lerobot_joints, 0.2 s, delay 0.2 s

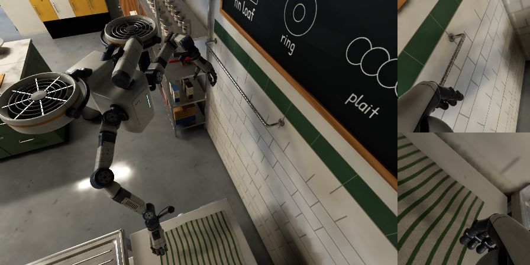R joints 62 65 -103 68 -140 35 -90, 457 -494 924, 0 -2 -100, 71 -71 1, 57, tips 15 11 124, 21 83 126, 4 83 125, -12 84 122, -27 85 109. L joints 19 106 22 126 104 -84 41, 337 273 1349, 0 0 -100, -100 0 0, 96, tips 15 12 123, 21 -106 124, 4 -106 125, -13 -107 122, -28 -104 102. Torso joints 753. Camera 695 -573 2082, -25 55 -80, 91 42 0
{"right_j1.pos": 61.7, "right_j2.pos": 64.8, "right_j3.pos": -103.4, "right_j4.pos": 68.4, "right_j5.pos": -140.2, "right_j6.pos": 35.4, "right_j7.pos": -90.5, "right_grip.pos": 60, "right_thumb_x.pos": 14.5, "right_thumb_y.pos": 10.7, "right_thumb_z.pos": 124.2, "right_index_x.pos": 21.0, "right_index_y.pos": 82.8, "right_index_z.pos": 125.7, "right_middle_x.pos": 4.0, "right_middle_y.pos": 83.3, "right_middle_z.pos": 125.4, "right_ring_x.pos": -12.4, "right_ring_y.pos": 83.9, "right_ring_z.pos": 121.7, "right_little_x.pos": -27.5, "right_little_y.pos": 85.2, "right_little_z.pos": 109.0, "left_j1.pos": 19.2, "left_j2.pos": 106.1, "left_j3.pos": 21.5, "left_j4.pos": 125.9, "left_j5.pos": 104.2, "left_j6.pos": -83.5, "left_j7.pos": 40.6, "left_grip.pos": 100, "left_thumb_x.pos": 15.0, "left_thumb_y.pos": 12.0, "left_thumb_z.pos": 123.1, "left_index_x.pos": 21.1, "left_index_y.pos": -105.6, "left_index_z.pos": 124.2, "left_middle_x.pos": 4.0, "left_middle_y.pos": -106.2, "left_middle_z.pos": 125.3, "left_ring_x.pos": -12.6, "left_ring_y.pos": -106.9, "left_ring_z.pos": 121.5, "left_little_x.pos": -28.2, "left_little_y.pos": -104.4, "left_little_z.pos": 102.2, "t1.pos": 753.4}

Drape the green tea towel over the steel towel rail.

{"right_j1.pos": 59.0, "right_j2.pos": 61.7, "right_j3.pos": -103.6, "right_j4.pos": 62.1, "right_j5.pos": -140.2, "right_j6.pos": 31.5, "right_j7.pos": -89.8, "right_grip.pos": 60, "right_thumb_x.pos": 14.6, "right_thumb_y.pos": 10.4, "right_thumb_z.pos": 124.3, "right_index_x.pos": 21.0, "right_index_y.pos": 83.0, "right_index_z.pos": 125.7, "right_middle_x.pos": 4.0, "right_middle_y.pos": 83.2, "right_middle_z.pos": 125.4, "right_ring_x.pos": -12.5, "right_ring_y.pos": 83.7, "right_ring_z.pos": 121.7, "right_little_x.pos": -27.5, "right_little_y.pos": 85.3, "right_little_z.pos": 109.0, "left_j1.pos": 19.2, "left_j2.pos": 106.1, "left_j3.pos": 21.5, "left_j4.pos": 125.9, "left_j5.pos": 104.2, "left_j6.pos": -83.5, "left_j7.pos": 40.6, "left_grip.pos": 100, "left_thumb_x.pos": 15.0, "left_thumb_y.pos": 12.0, "left_thumb_z.pos": 123.1, "left_index_x.pos": 21.1, "left_index_y.pos": -105.6, "left_index_z.pos": 124.2, "left_middle_x.pos": 4.0, "left_middle_y.pos": -106.2, "left_middle_z.pos": 125.3, "left_ring_x.pos": -12.6, "left_ring_y.pos": -106.9, "left_ring_z.pos": 121.5, "left_little_x.pos": -28.2, "left_little_y.pos": -104.4, "left_little_z.pos": 102.2, "t1.pos": 753.4}
